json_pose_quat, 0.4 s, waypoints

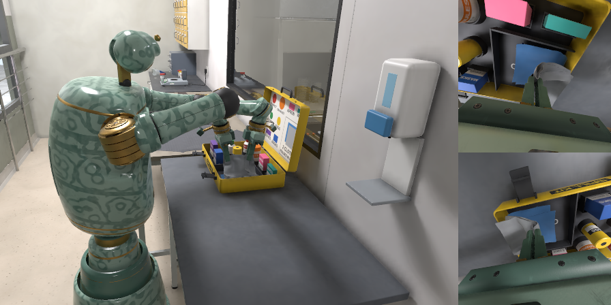R 462 121 123, 20 0 -98, 0 100 0, 3. L 556 121 120, -20 0 -98, 0 -100 0, 5. Base. Camera 129 -1090 663, 25 89 -38, 97 -26 3
{"right": {"position": [0.462, 0.121, 0.123], "rotation": [0.100, -0.002, 0.995, 0.001], "gripper": 0.003}, "left": {"position": [0.556, 0.121, 0.120], "rotation": [0.002, -0.995, -0.001, 0.098], "gripper": 0.005}, "base": [0.000, 0.000, 0.000]}

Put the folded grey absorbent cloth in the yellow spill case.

{"right": {"position": [0.462, 0.143, 0.096], "gripper": 0.000}, "left": {"position": [0.555, 0.143, 0.093], "rotation": [0.003, -0.995, -0.001, 0.098], "gripper": 0.007}}
